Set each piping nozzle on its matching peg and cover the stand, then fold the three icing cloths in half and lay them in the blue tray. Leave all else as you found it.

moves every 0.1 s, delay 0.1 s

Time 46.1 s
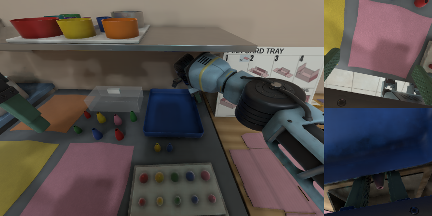C544 R552595364550587498503500600022e558542296 L430542279500600499600500497110e368498235 E502544

R500500500500500500495
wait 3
R500498498
R500496496
R501494496
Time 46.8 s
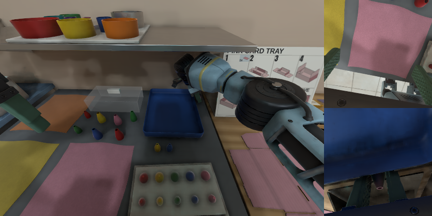C544 R552595364550587498503500600022e560541296 L430542279500600499600500497110e368498235 E502544

R500495496
R500497497
hold
hold
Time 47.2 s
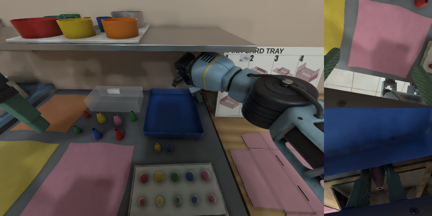C544 R552593362550587498503500600022e562540296 L430542279500600499600500497110e368498235 E502544

hold
B496500500
B484500500
B469500500
